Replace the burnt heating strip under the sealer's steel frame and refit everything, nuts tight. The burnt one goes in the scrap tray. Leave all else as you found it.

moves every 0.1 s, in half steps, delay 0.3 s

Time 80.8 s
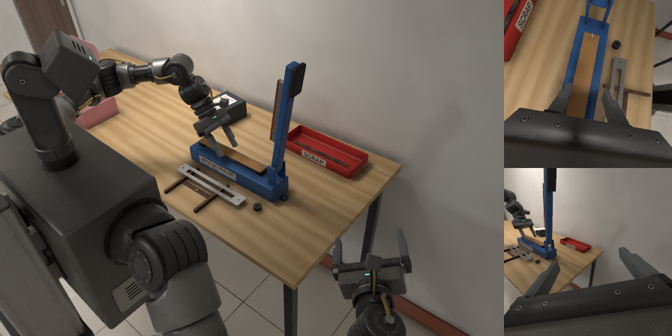C540 R549667390515507599594468488110e496698295 L467704514543582463436500424055e376646537

L480530445
L500532468499502502500
L507524483
hold
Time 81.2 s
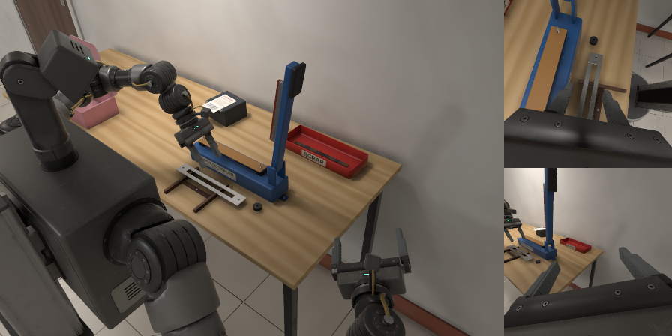C540 R549666390515507599594468488110e496698295 L455704499544582464436500423055e366647538

hold
hold
L496516503
L492534507
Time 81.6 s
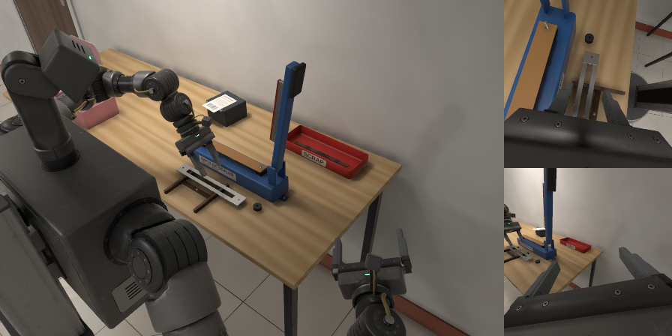C540 R549666390515507599594468488110e496698295 L456708496543583463435500424055e367650537

L485560510
L483572514
L484570512
L489556508
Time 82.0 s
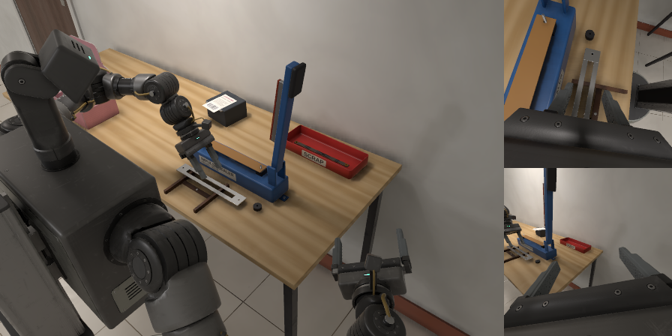C540 R549667390515507599594468488110e496698295 L455712497543583463435500424055e367652537

L494532503
L496516503
hold
L499502502
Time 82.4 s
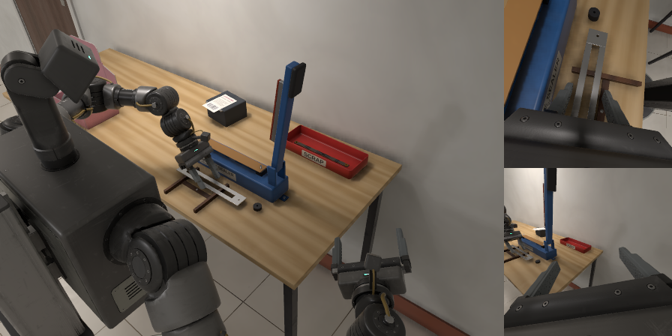C540 R549666390515507599594468488110e496698295 L453724499543583463435500424055e363659536

hold
L500500500500500500474
hold
hold
hold
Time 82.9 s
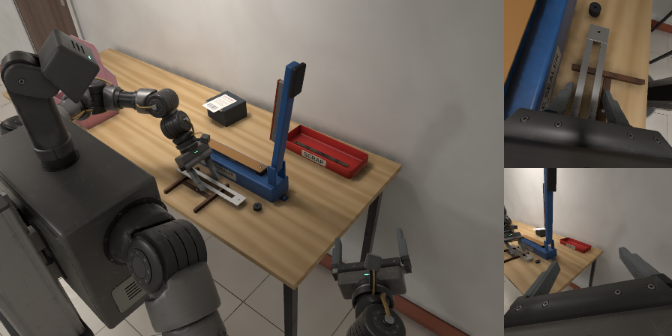C540 R549666390515507599594468488110e496698295 L452725499543583463435500424055e363660536

hold
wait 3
L500486500
L500470500
L506448506
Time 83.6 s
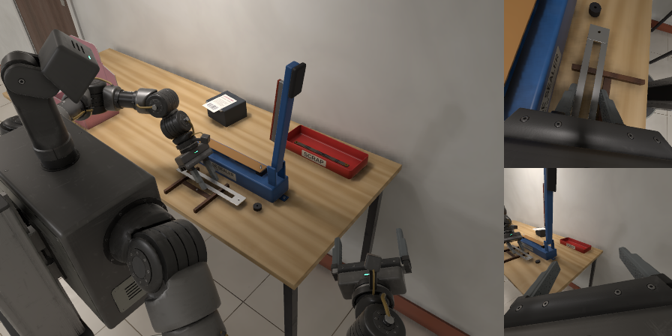C540 R549666390515507599594468488110e496698295 L452725499543583463435500424041e363660536

L511432513
L529414530
L545408548
L562420566
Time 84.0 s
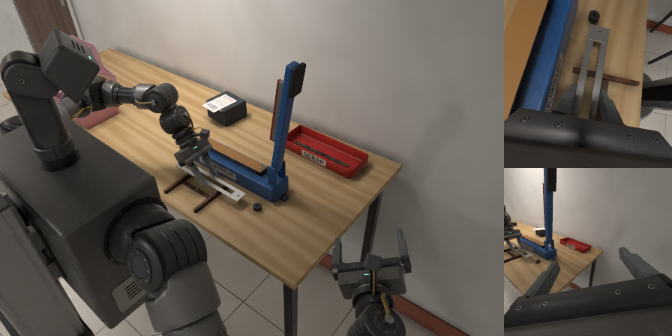C540 R549666390515507599594468488110e496698295 L453719500543583463435500424041e363658536

L570440575
L563478567
L549504552
L526520528
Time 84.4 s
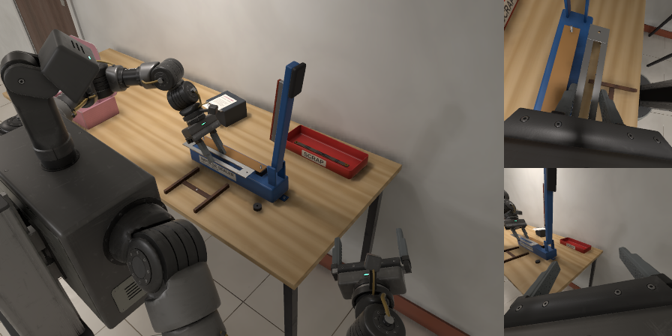C540 R549666390515507599594468488110e496698295 L462704509543583463435499424041e369648538

L508518511
L499510502
hold
hold
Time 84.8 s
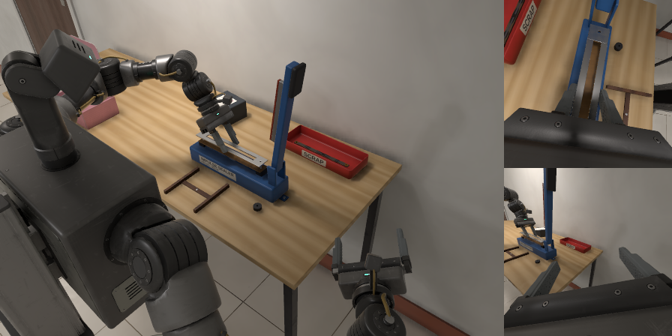C540 R549667390515507599594468488110e496698295 L470704518542583463435499424041e380645536

L500500500
L500502500
L500504500
L500508500
L500510500
L500512500
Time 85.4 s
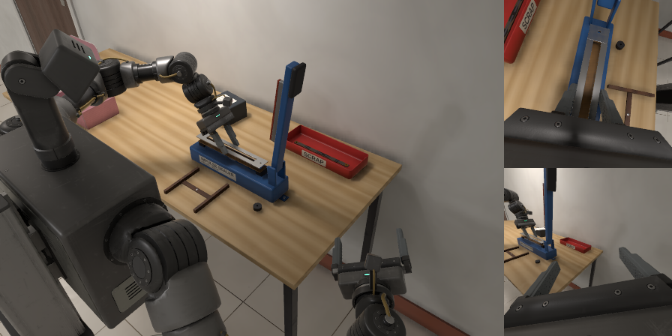C540 R549666390515507599594468488110e496698295 L470705518543583463435500424041e380646536

L500512500
L500512500
L500510500
L500506500
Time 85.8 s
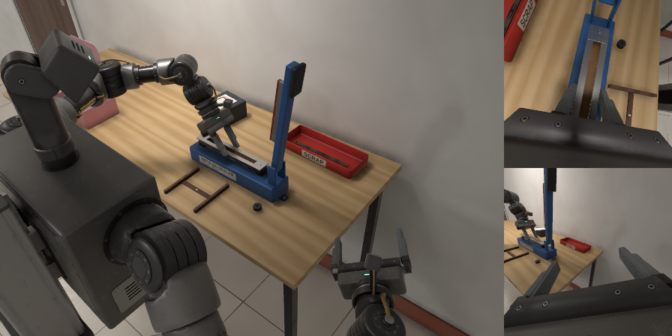C540 R549666390515507599594468488110e496698295 L470707518543583463435500424041e380647536

hold
hold
hold
L498500499500500500513
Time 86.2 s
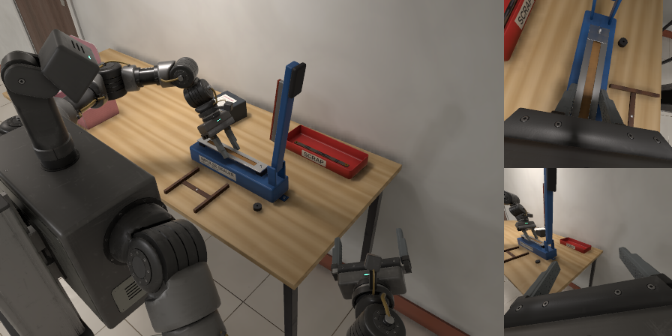C540 R549666390515507599594468488110e496698295 L470709518543582463435500424041e380648536

hold
L500502500
hold
L500500500
L500490500
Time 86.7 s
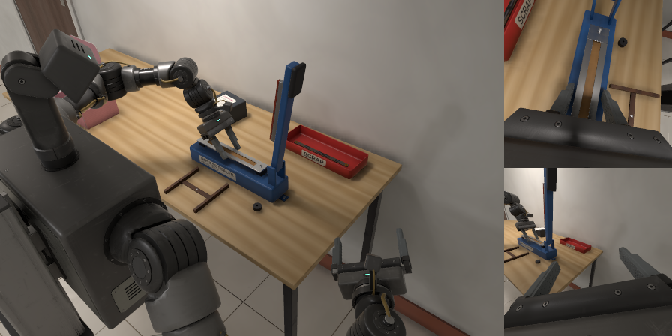C540 R549666390515507599594468488110e496698295 L470709518543582463435500424051e379648536

L500478500500500500492
L505464487501494498500
L511454467501484498500
L522462439501470498500e499494502
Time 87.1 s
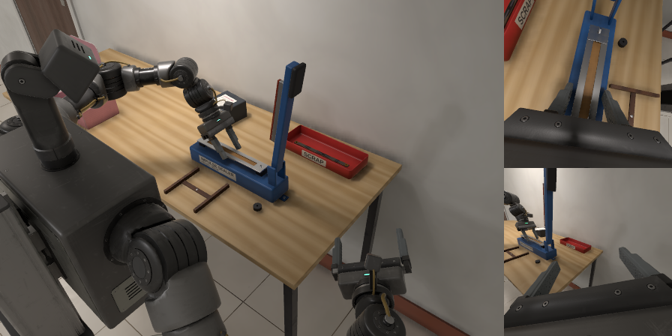C540 R549666390515507599594468488110e496698295 L470709518543582463435500424054e380648536

L531478414499458497500
L537500400499448497500
L539514400497442496500
L538528407497440496500
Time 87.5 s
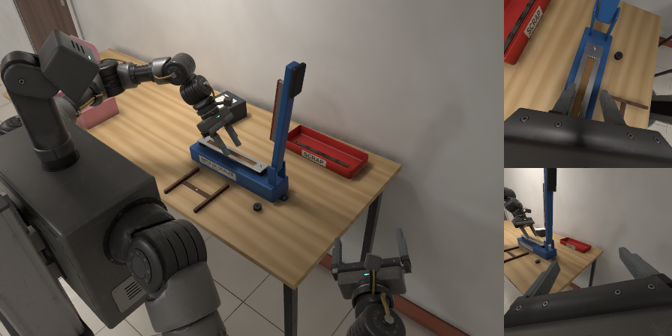C540 R549666390515507599594468488110e496698295 L473701511548582470446501416046e379646536

L535536407497438496500
L532544410499442497500
L533548411500446496500e626516442
L528548424500458496500e615498440
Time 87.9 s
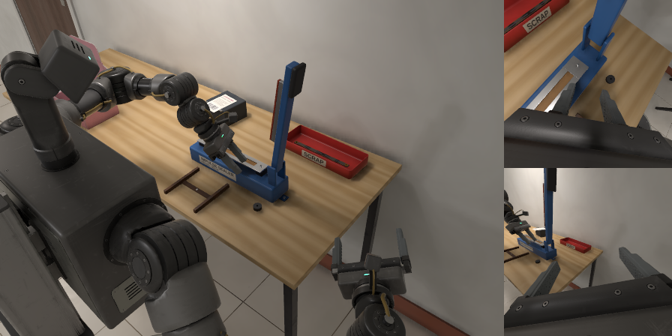C540 R549666390515507599594468488110e496698295 L479704494557581486476501403046e387651534

L522542439499470497500e595482448
L510528465500482500500e562480466
L503514486500492500500e529488482
hold
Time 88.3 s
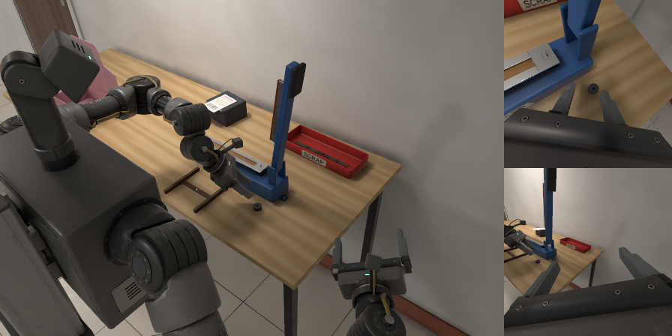C540 R549667390515507599594468488110e496698295 L486714476560579508512500401046e409654524

L499500502
hold
L503504499
L509520500
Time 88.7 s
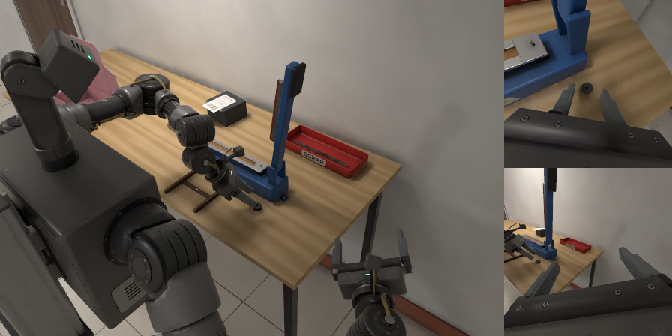C540 R549666390515507599594468488110e496698295 L487716473560579511518500402046e417652519

L516538504
L520550504
L520548504
L515532502
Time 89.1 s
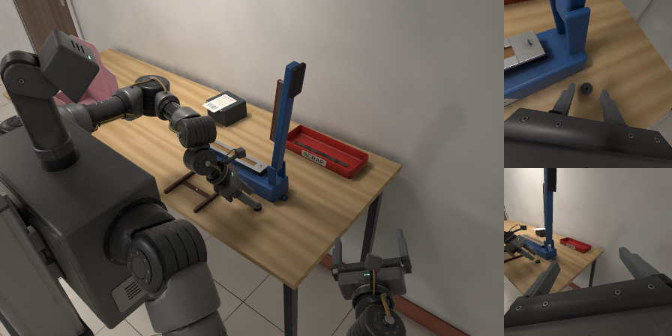C540 R549666390515507599594468488110e496698295 L488718473560579511518500402046e417653519

L506516501
hold
hold
L500500500
